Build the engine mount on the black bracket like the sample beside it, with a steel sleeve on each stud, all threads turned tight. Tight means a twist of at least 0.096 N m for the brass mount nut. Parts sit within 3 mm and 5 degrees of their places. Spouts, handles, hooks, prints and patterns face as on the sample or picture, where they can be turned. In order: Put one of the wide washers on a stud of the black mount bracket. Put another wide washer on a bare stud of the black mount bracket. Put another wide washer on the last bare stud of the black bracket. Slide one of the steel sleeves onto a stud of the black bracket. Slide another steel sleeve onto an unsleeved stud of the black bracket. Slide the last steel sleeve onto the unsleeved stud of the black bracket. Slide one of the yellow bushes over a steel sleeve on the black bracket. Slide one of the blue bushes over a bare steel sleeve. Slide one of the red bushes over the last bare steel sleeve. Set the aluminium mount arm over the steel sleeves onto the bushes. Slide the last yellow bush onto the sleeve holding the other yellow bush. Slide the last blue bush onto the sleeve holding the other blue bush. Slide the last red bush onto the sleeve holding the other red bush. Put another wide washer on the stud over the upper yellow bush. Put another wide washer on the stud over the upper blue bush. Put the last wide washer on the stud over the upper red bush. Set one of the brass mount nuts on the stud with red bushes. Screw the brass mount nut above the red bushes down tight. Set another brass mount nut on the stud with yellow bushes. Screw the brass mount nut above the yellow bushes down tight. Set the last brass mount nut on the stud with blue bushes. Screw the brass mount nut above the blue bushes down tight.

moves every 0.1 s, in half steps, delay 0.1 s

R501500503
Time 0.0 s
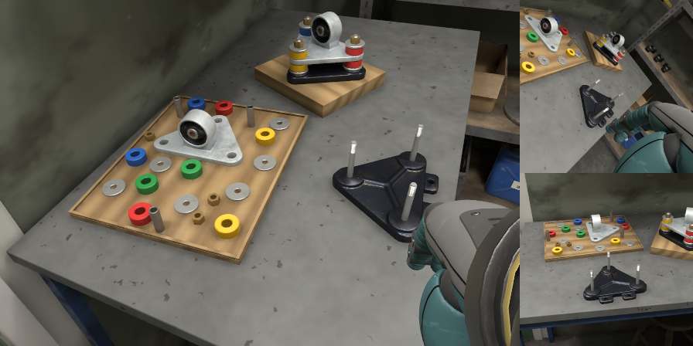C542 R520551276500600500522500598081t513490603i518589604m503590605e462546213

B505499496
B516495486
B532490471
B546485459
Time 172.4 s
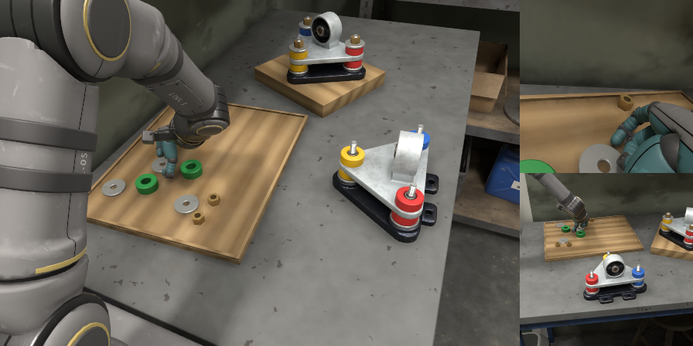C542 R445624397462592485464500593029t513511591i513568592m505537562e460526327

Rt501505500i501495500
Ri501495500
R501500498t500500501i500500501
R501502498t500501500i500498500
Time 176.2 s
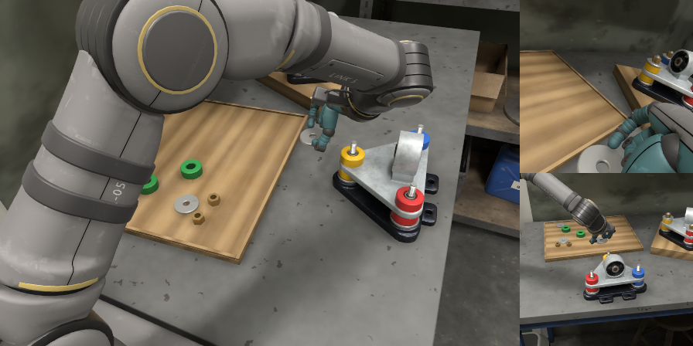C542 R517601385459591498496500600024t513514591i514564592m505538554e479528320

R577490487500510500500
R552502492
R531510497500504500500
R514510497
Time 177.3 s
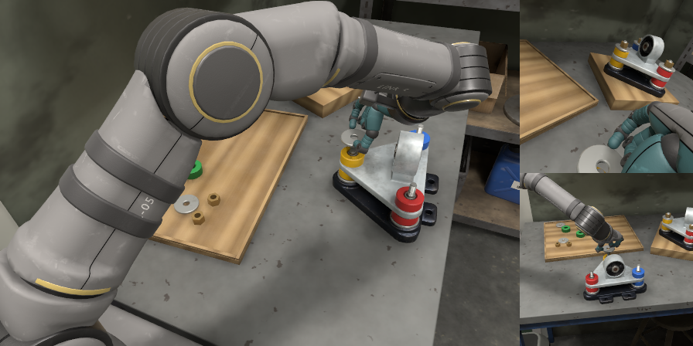C542 R531601382459591501502500600024t513514591i514564592m505538555e487535321

hold
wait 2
R502498501
R504500501501500498500
R503502499
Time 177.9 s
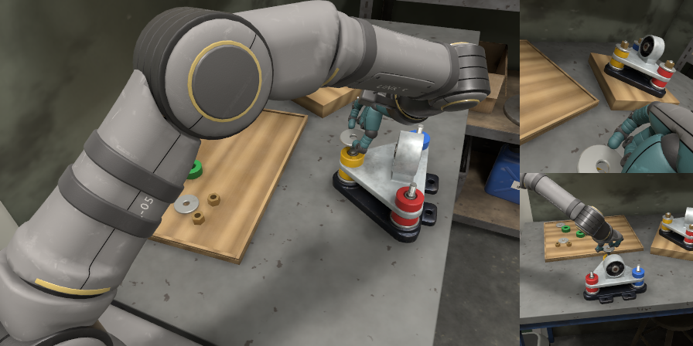C542 R531601383459591501502500600024t513514591i514564592m505538555e487535321

R503506499
R500506500
R500508500
R500508500
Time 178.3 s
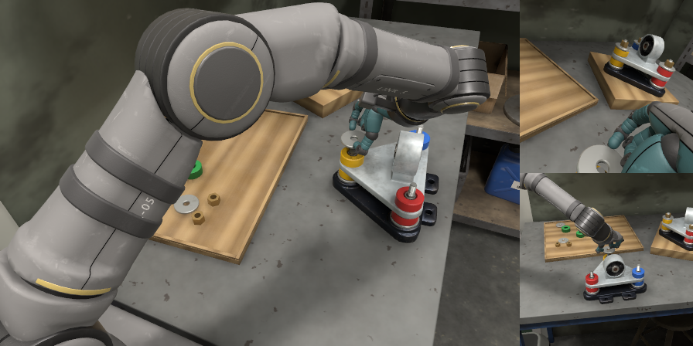C542 R531602383459591501502500600024t513514591i514564592m505538555e487535321

R500508500
R500510500
R500514500
R500520500
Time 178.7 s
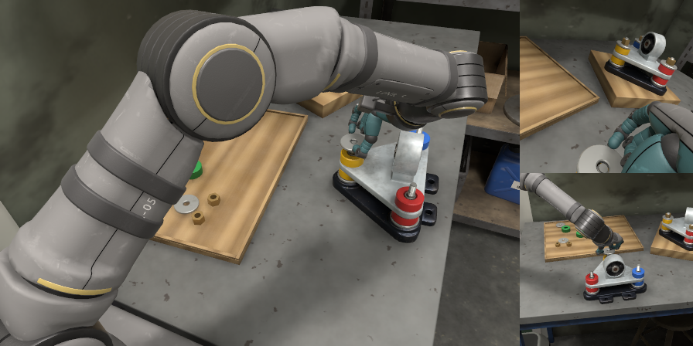C542 R531603383460591501502500600024t513514591i514564592m505538555e487536321

R500522500
R500518500
R500514500
hold
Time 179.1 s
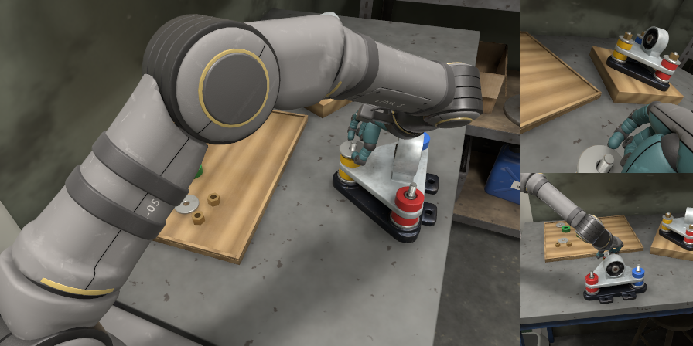C542 R531607383460591501502500600024t513514591i514564592m505538555e488537322

hold
hold
Rt500503499i500498500
Rt500501500i500499500
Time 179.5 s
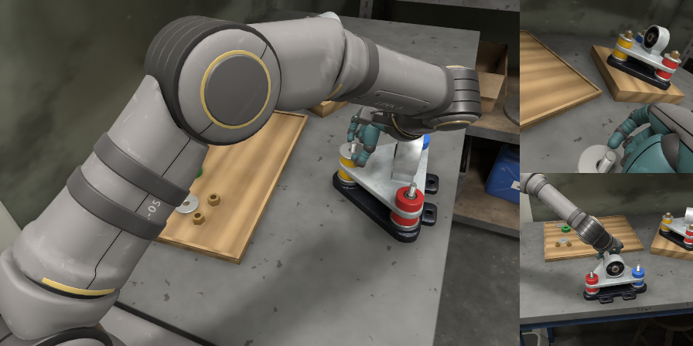C542 R531608383460591501502500600024t513514591i514564592m505538555e488537322

Rt500499500i500501500
Rt500498500i500501500
Rt499497500i500502500
Rt499495501i499506500m500499503
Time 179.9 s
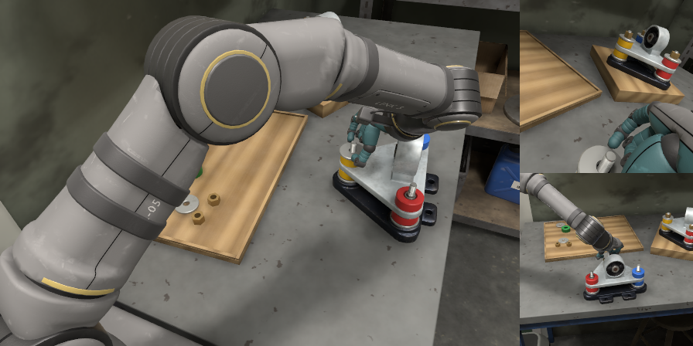C542 R531608383460591501502500600025t513513591i514564592m505538555e488537322

Rm500499504
Rt500497500m500499506
R500498500
R497492501m500500503
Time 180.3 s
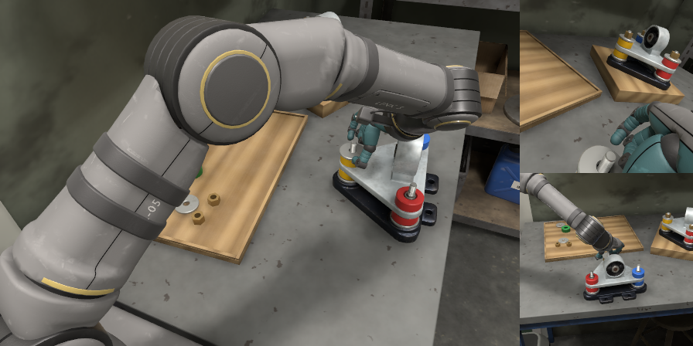C542 R531608383460591501502500600032t513509592i513570592m505536560e488537322

R493484500
R478474500500498500500m500500501
R464470500500496500500
R440478500500494500500
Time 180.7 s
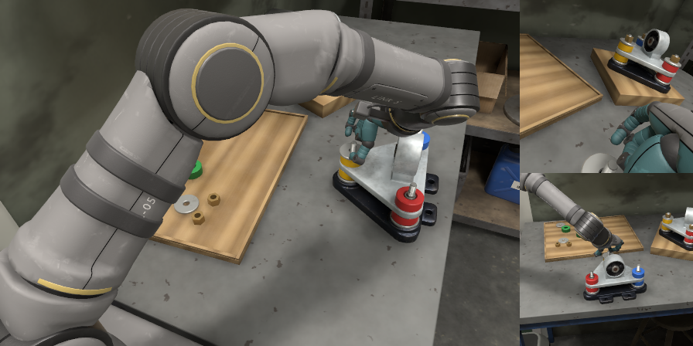C542 R529605383460591501502500600032t513508591i513570592m505536562e487536321

R415492500500494500500
R393506500500492500500
R381514501500492500500
R376516500499490502500
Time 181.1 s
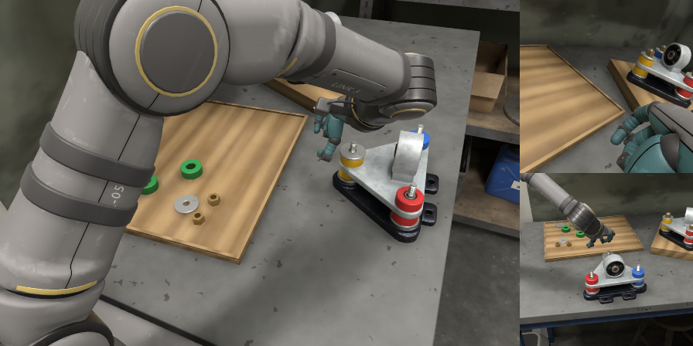C542 R514604383460592500498499600032t513508591i513570592m505536562e479528319

R374518501499490502500
R374516501499490502500
R372518500500490500500
R372518500500492500500
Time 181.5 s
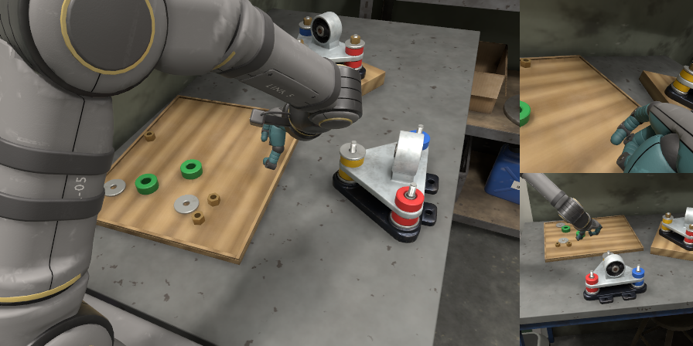C542 R492607382460591497493500600032t513508591i513570592m505536562e470521315

R372518500500492500500
R374516501499492502500
R374516501499490502500
R374516501500490500500
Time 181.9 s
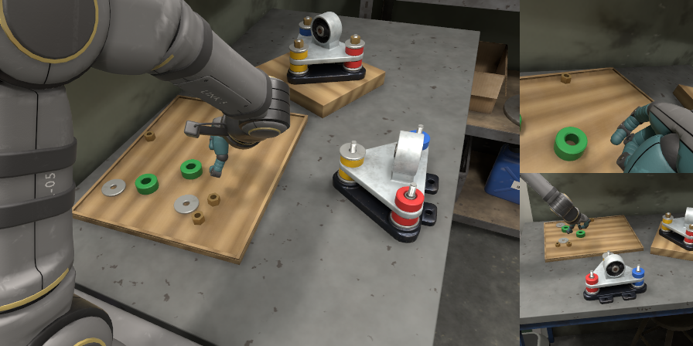C542 R469610382460591495488500599032t513508591i513570592m505536562e463517311

R374518501500490500500
R374518501500490500500
R376518500499492502500
R384516501500492500500
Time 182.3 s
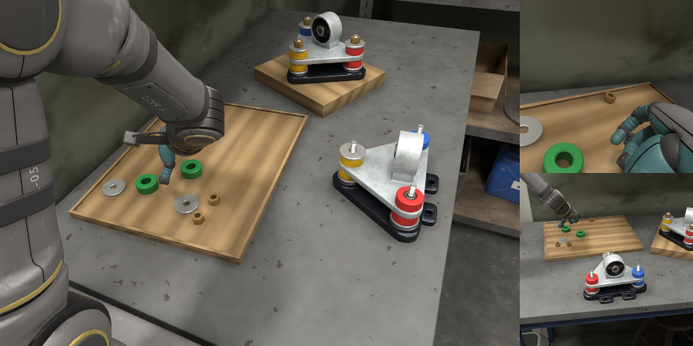C542 R447613382460592493482500598032t513508591i513570592m505536562e457515309

R396514500500492500500
R415516500
R434520501499496502500
R458522501499498502500e488506521
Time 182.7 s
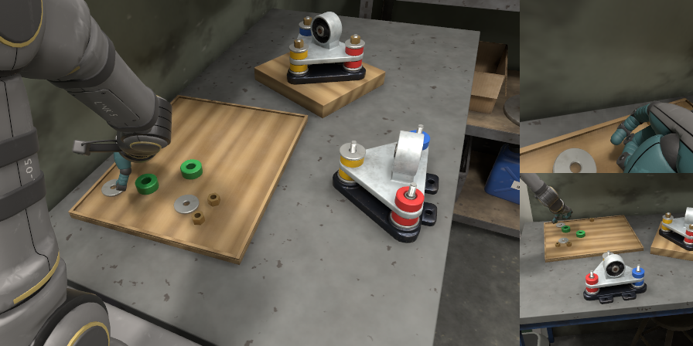C542 R429616382461592491478500597032t513508591i513570592m505536562e454515310

R476518500
R491512499
hold
hold
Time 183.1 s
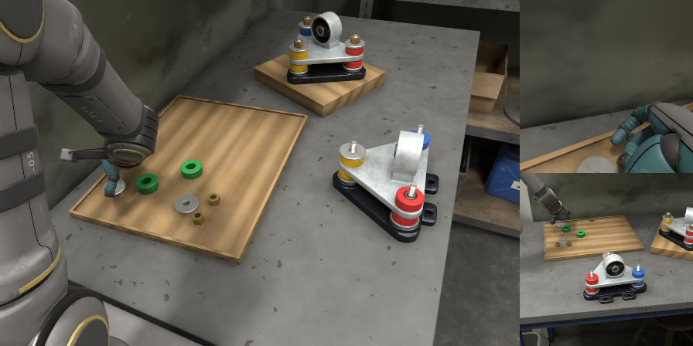C542 R424619382461591490477500597032t513508591i513570592m505536562e452516313

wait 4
R503498502
hold
hold
hold
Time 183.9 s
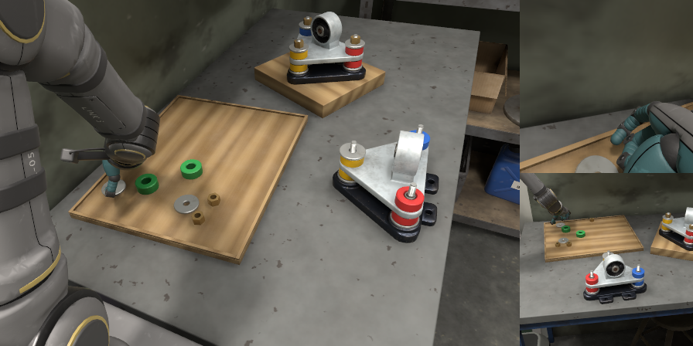C542 R425619382460591490477500597032t513508591i513570592m505536562e452516313

R503514499
R503528499
R503530499
R502518501
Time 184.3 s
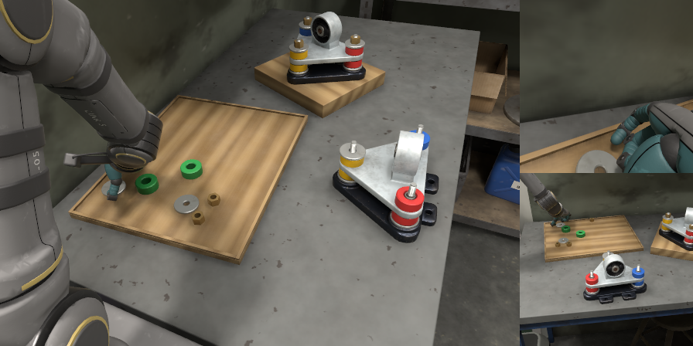C542 R425622382460591490477500597032t513508591i513570592m505536562e453517315

hold
hold
R501500498
hold
hold
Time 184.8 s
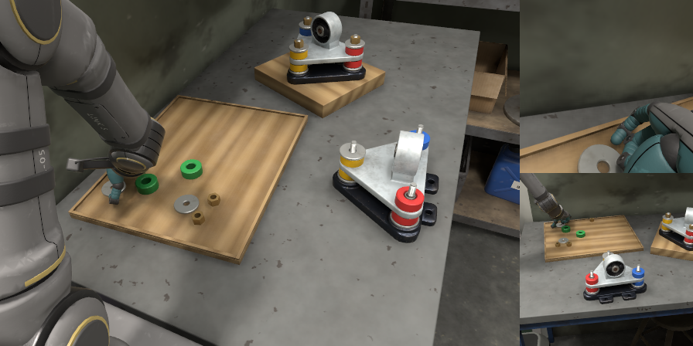C542 R425624382460591490477500597032t513508591i513570592m505536562e453518317

Rt500503500i500497500
Rt500505500i500495500
hold
Ri501495500
Rt501504500i501495500
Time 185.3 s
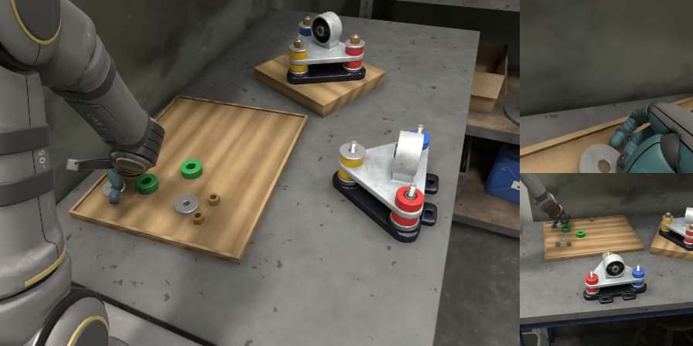C542 R425624382460591490477500597026t513513591i513566592m505536562e453518317

Ri501495500
R500500500t500500499i500499499
R500504500t500503499i500497499m500500499
R500506500m500500497
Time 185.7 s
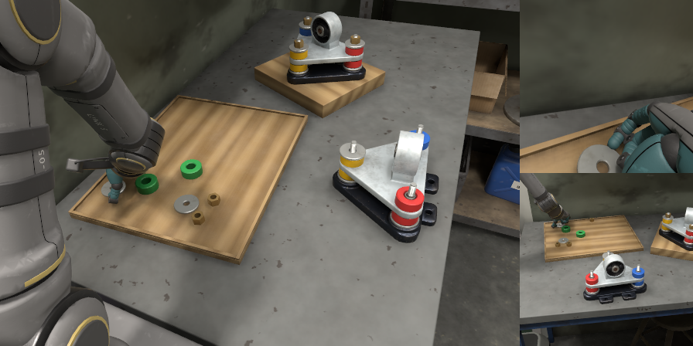C542 R425624382460591490477500597024t513513591i514563592m505536562e453518317

R500506500t500504499i500496499
R500506500m500500497
Rm500500498
R500504500t499504499i501495499m500500498
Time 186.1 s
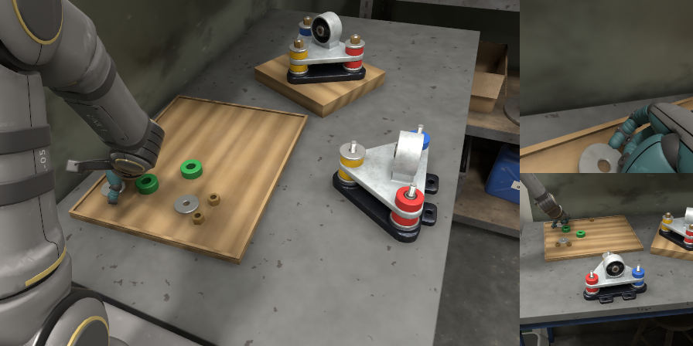C542 R425624382460591490477500597024t514514590i513564591m505536559e453518317

Rt499505499i501494499m500500498
hold
hold
R503494499500500500500t499507499i501492498m500500498
R506484499
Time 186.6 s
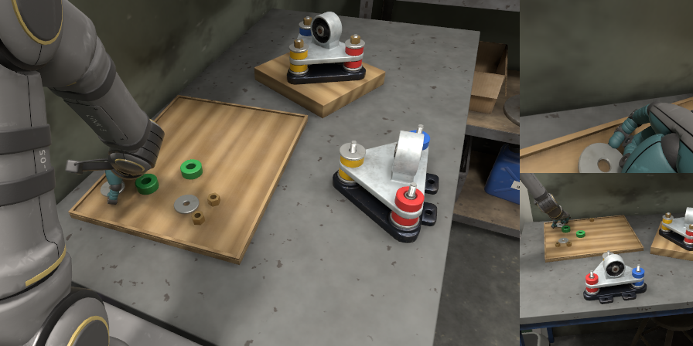C542 R424624382460591490477500597024t514514590i514564591m505536557e453518317

R517468500500506500500
R535456502500512500500t499505499i500494499m500501498
R563456504500524500500t499503499i500496499
R587462504500532500500
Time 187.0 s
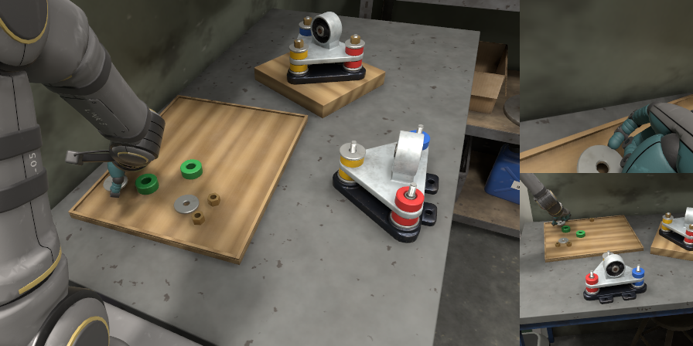C542 R428619382460591492481500598024t513514591i513563591m505537554e453516313

R608470505500540500500t500504499i501495499
R619474506500544500500t500505498i501494498
R625476508500548500500i501495499m500500499
R626476506500548500500t500503499i500496499
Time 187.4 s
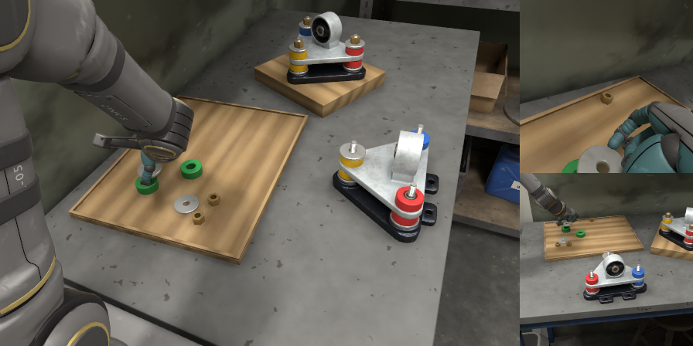C542 R446614384459591502505500600024t513514591i514564592m505538554e454514306

R626476506500548500500m500500501
R626474506500548500500
R625474508501548498500
R625474508501548498500
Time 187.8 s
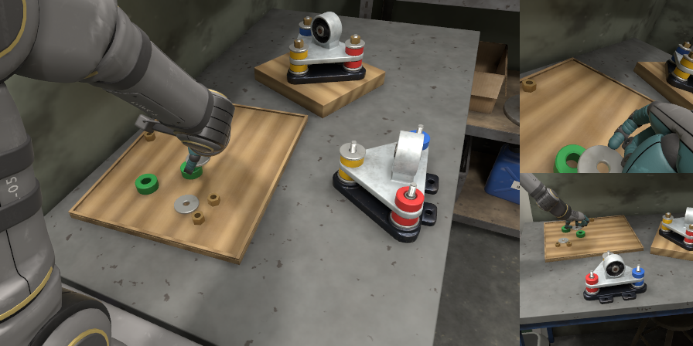C542 R468610385461591514534500594024t513514591i513564592m505537554e456513303

R624476507500548500500
R625476508500548500500
R624476507500548500500
R624474507500548500500
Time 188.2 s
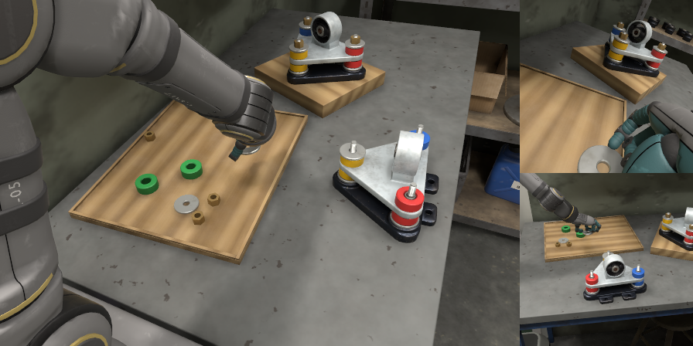C542 R490605387467591524559500581024t513514591i513564592m505538554e458513303

R624474507498548499500t500504499i501494498
R625474508499548497500m500500499
R623474508501548498500t500505499i501493498
R623476508501548498500t500506499i501492498
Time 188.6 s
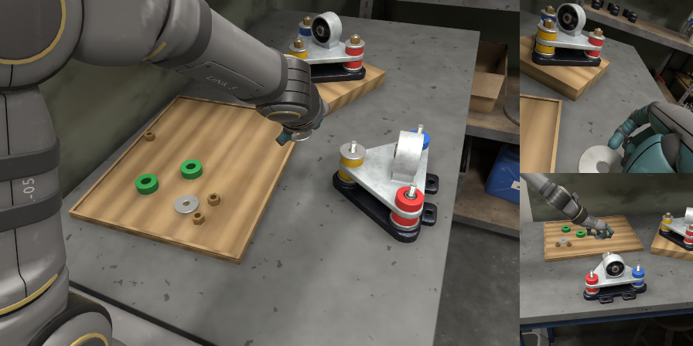C542 R512601388475592532580500561024t513514591i513564592m505538554e461515307

R621474510500548500500t501507498m500500499
R621476510500550500500
R621476510500550500500
R621478510501548498500i501492497
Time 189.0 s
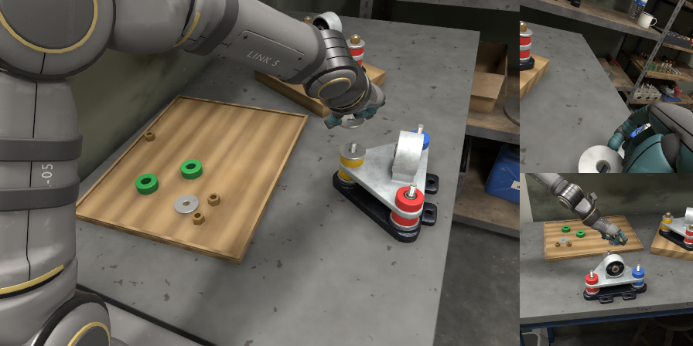C542 R534597390485591538594500535024t513514591i513563592m505538553e462519316

R617486509501546498500
R608498508501542498500
R588518506500536500500
R567532505500528500500
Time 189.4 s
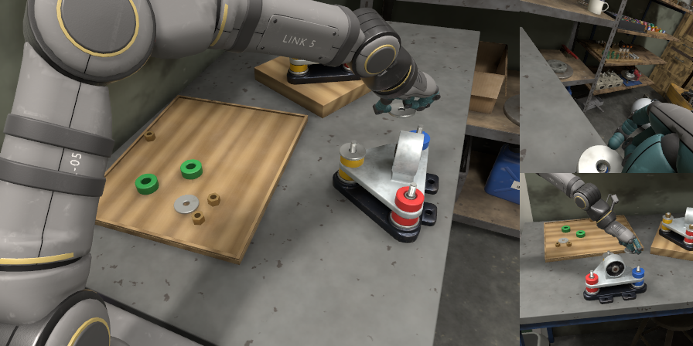C542 R554595392497591540600500509024t513514591i513563592m505538553e464529330

R541536504500518500500
R524530500501510498500
R510518500t499505499i501494498
Rt500503499i501496498
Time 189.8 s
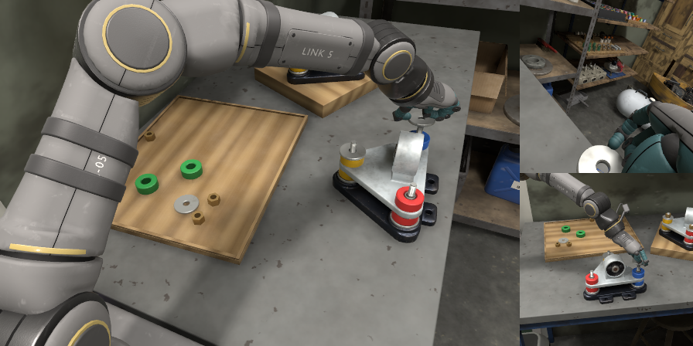C542 R562600393501591540600500498024t513514591i513563592m505538553e468538336

Rm500500501
Rt500503499i501496499
hold
hold
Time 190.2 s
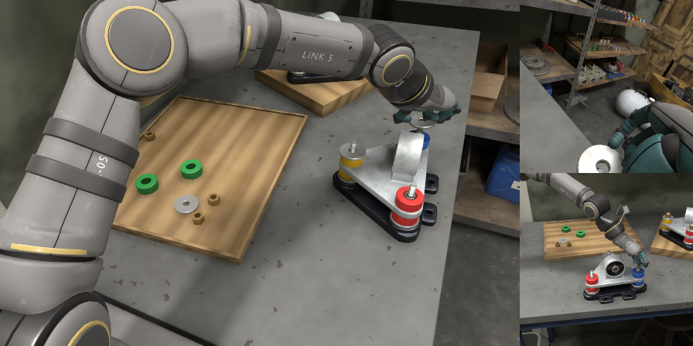C542 R562601393501591541600500498024t513514591i514563591m505538554e468538337

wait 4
R501502498502500501500
R501504498
R501508498e499504502
R501508498e498506503
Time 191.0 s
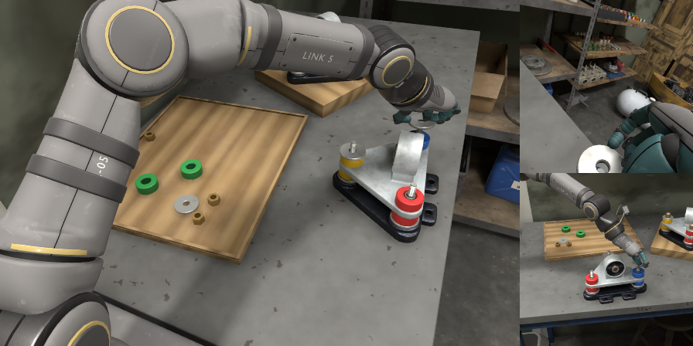C542 R562601393501591541600500498024t513514591i514563592m505538554e468538336

R500508500e498504503
R500508500e501502503
R500510500e502502501
R501514498e502504501
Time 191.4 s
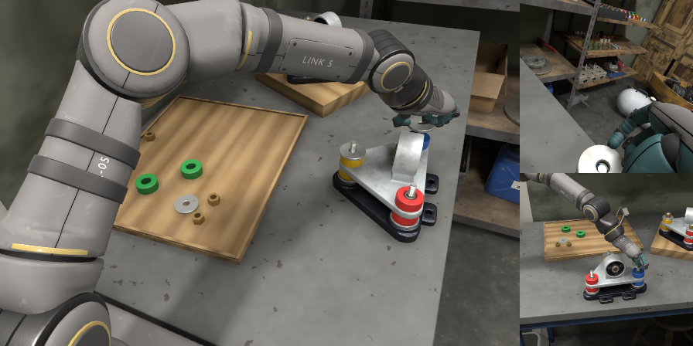C542 R562603392501591541600500498024t513514591i514563592m505538554e468539337

R500518500e503506502
R501522498e503506502
R500520500
R501514498
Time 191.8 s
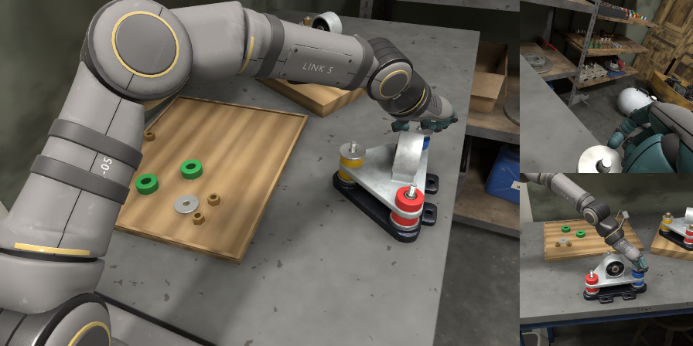C542 R562606393501591541600500498024t513514591i514563592m505538554e469540337

R500508500
hold
R500500500
hold
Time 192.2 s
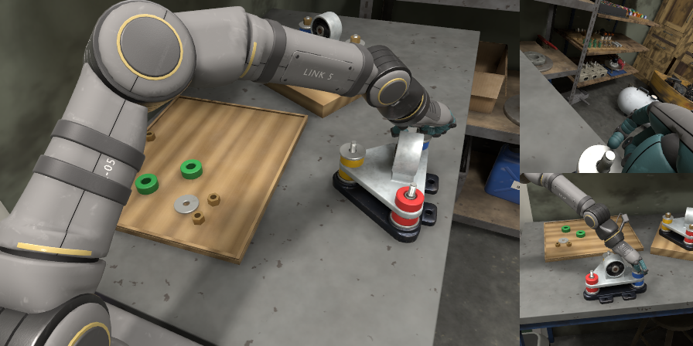C542 R562608392501591541600500498024t513514591i514564592m505538554e469540338

hold
Rt500501500i500498500
R501498498t501500500i500499500
Rt500499500i500501500
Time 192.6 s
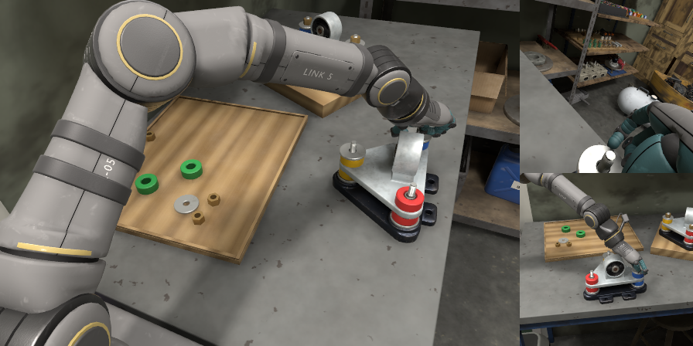C542 R562608392501591541600500498024t513514591i514564592m505538554e469540338

Rt498498500i500502500
Rt498497500i500503500
Rt499495501i499506500m500499503
Rt501496500m500500505
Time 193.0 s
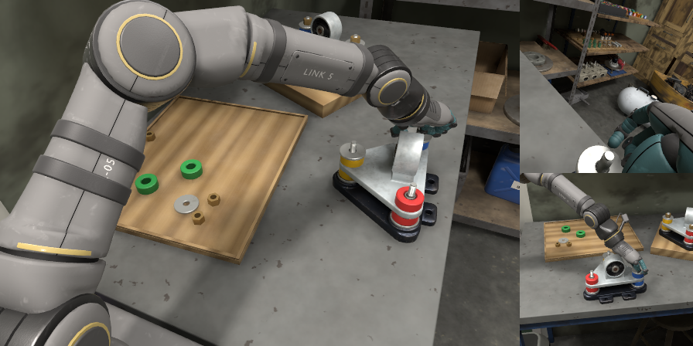C542 R562608392501591541600500498027t512512591i514565592m505538554e469540338

Rm500500505
R500498500m500500505
R498490499500498500500m500499504
R494480498500496500500
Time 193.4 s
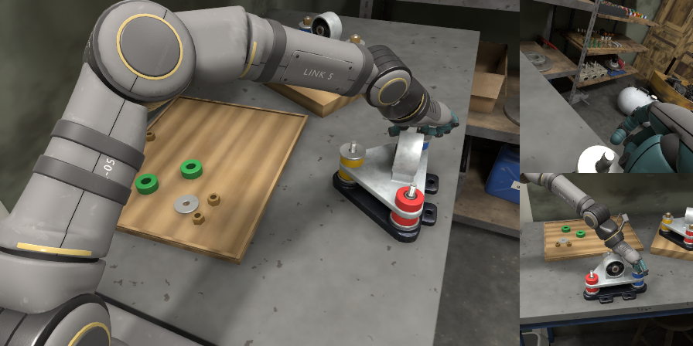C542 R562608392501591541600500498033t513509591i513570592m505537559e469540338

R483466496500492500500m500500502
R468452493500486500500
R447446488500476500500
R428448485500468500500
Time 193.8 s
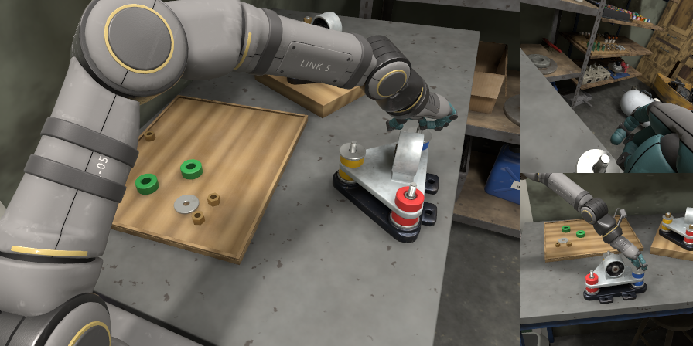C542 R559603392499591541600500502032t513508591i513570592m505536562e468536335

R409464481499460502500
R401480479499454502500
R395500477499452502500
R395514477500452500500
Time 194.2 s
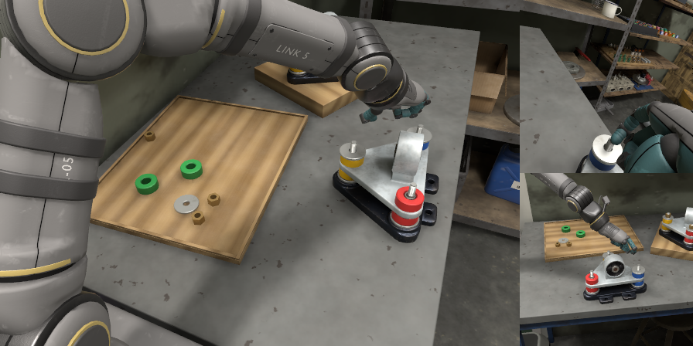C542 R545596389490591540597500524032t513508591i513570592m505537562e464523322

R394524478500452500500
R394528478499452502500
R394528478499450502500
R394530478499450502500
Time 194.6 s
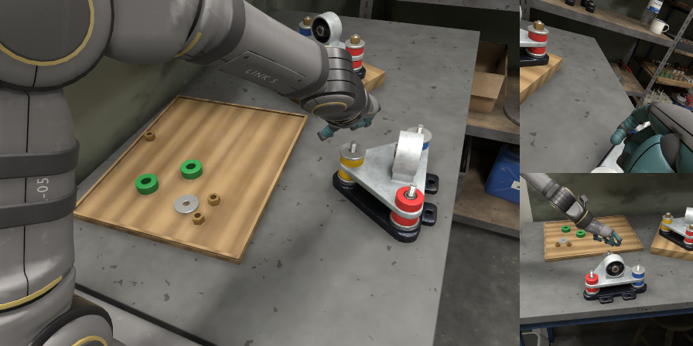C542 R526599385480591536586499550032t513508591i513570592m505537562e464516309

R396530478500450500500
R396530478499452502500
R395530480499452502500
R393528480499452502500
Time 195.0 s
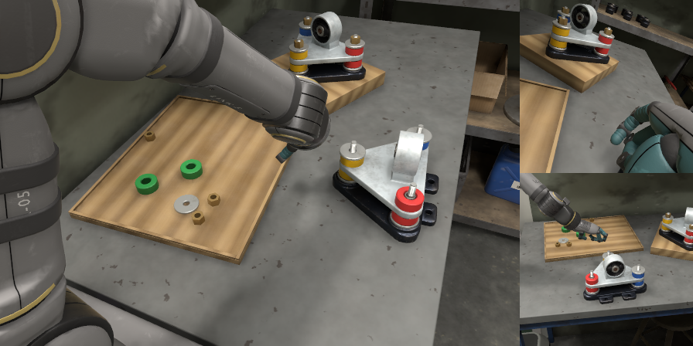C542 R507604380470591528568500573032t513508591i513570592m505537562e462514302

R393530480500452500500
R393528480500452500500
R394530478500452500500
R395528480499452502500
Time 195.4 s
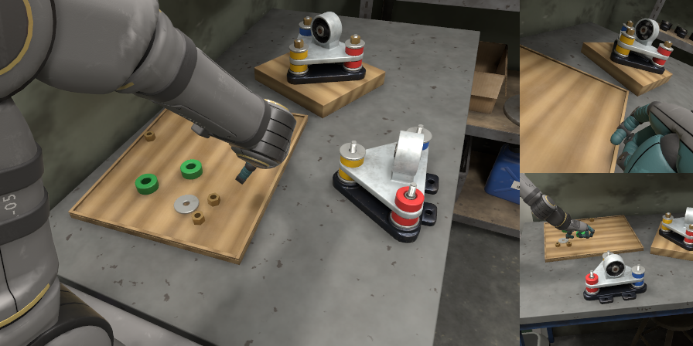C542 R488609376464592518544500590032t513508591i513570592m505537562e459513300

R400526480499454502500
R408526483499456502500
R421526485499464502500
R437528489500472500500
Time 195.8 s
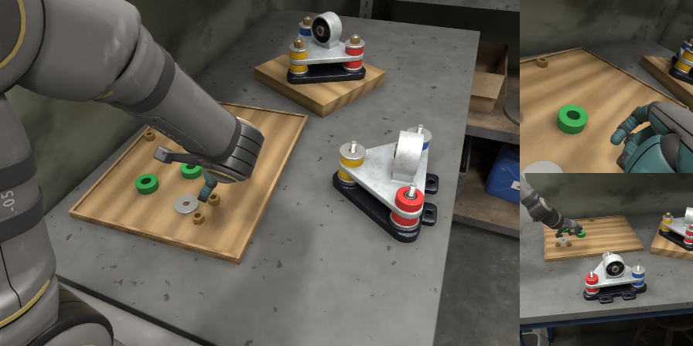C542 R469614372460592507517500598032t513508591i513570592m505537562e458513300

R457526492500480500500
R476524496
R489514498
R498508499499498502500
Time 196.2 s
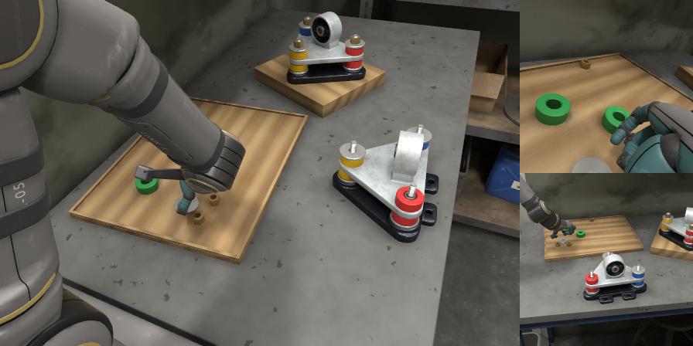C542 R460618370460592501503500600032t513508591i513570592m505537562e459514303

hold
hold
hold
hold
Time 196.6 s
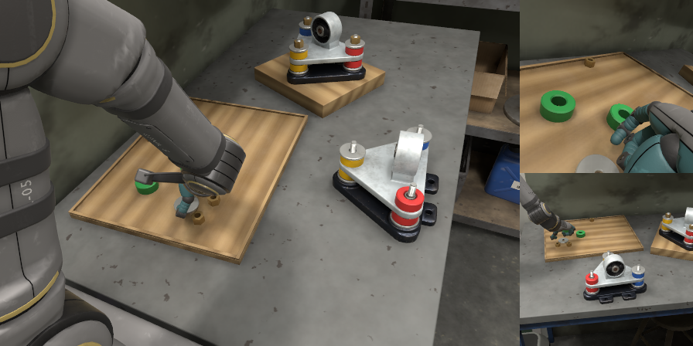C542 R460620370459591500502500600032t513508591i513570592m505537562e459514304

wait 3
R502500501
hold
hold
R502514501
R502526501e506510526
R502528501
R502518501
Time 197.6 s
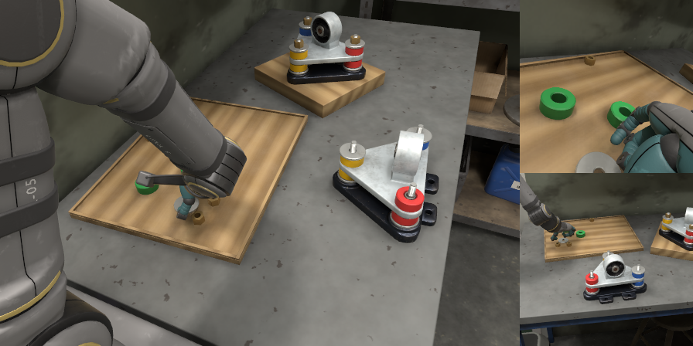C542 R460622370459591501502501600032t513508591i513570592m505537562e460515306

hold
hold
hold
Rt500503500i500497500
Rt500506500i500495500
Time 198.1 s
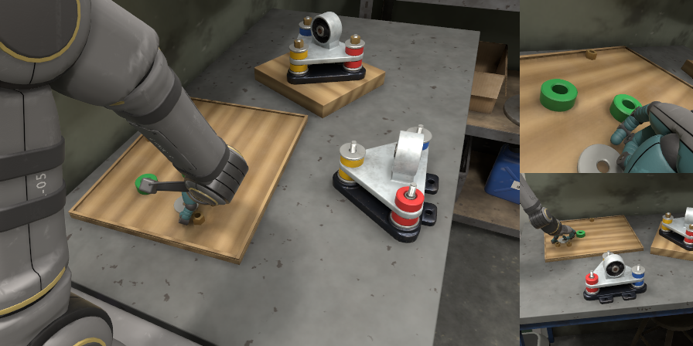C542 R460624370459591501502500600032t513508591i513570592m505537562e461516309

hold
Rt500503500i500495500
Rt501504500i501495500
R500500500t500500499i500499499
